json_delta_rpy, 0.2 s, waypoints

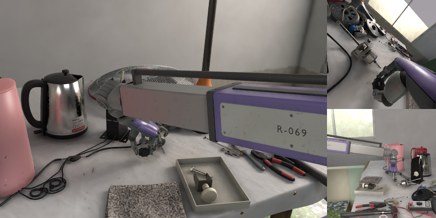R 743 91 36, 0 0 -100, -18 -98 0, 27, tips 15 22 122, 24 63 123, 6 65 123, -8 28 68, -16 30 59. Camera -46 466 560, 81 -44 -40, -46 -89 5

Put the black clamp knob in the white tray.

{"arm": {"position": {"x": -4.0, "y": -4.5, "z": 38.3}, "rotation": {"roll": -0.1, "pitch": 0.1, "yaw": -1.8}, "grip": 0.13, "thumb": {"thumb_x": 1.9, "thumb_y": 19.7, "thumb_z": -5.2}, "index": {"index_x": -2.1, "index_y": -11.3, "index_z": -2.8}, "middle": {"middle_x": -0.4, "middle_y": -9.3, "middle_z": -3.4}, "ring": {"ring_x": -0.1, "ring_y": -0.4, "ring_z": -2.2}, "little": {"little_x": 0.3, "little_y": 0.1, "little_z": -1.1}}}
